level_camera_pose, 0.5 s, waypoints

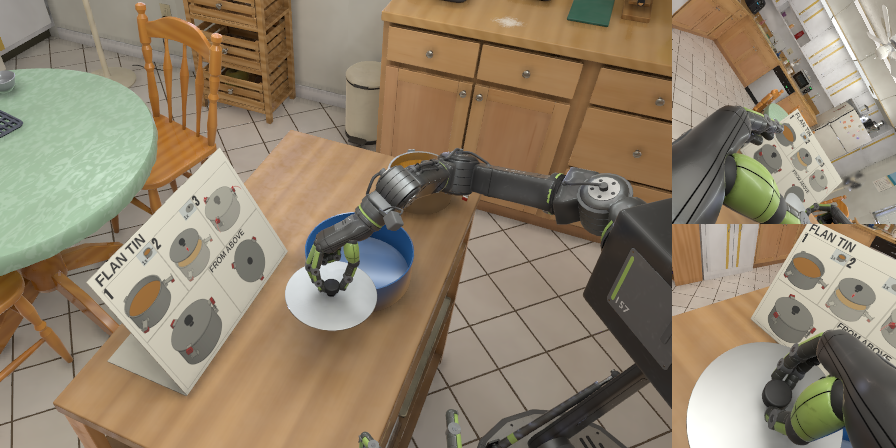R -5 861 741, -9 93 -37, -100 -10 -1, 24, tips 15 27 124, 24 66 125, 6 66 125, -10 42 56, -22 41 51. L 97 719 370, -27 -9 96, 96 -6 26, 96, tips 15 12 123, 21 -106 124, 4 -106 125, -13 -107 122, -28 -104 102. Base. Camera 1031, 0 69 72, 100 0 0
R499715435491593463400490499024t500500500i500500500m500500500r500500500l500500500 L524680342473491596596494526096t500500500i500500500m500500500r500500500l500500500 B500500500

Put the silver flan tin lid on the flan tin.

R515714462484593466403491521009t503514496i499492498m500495498r500502499 L524680343473491596596494526096
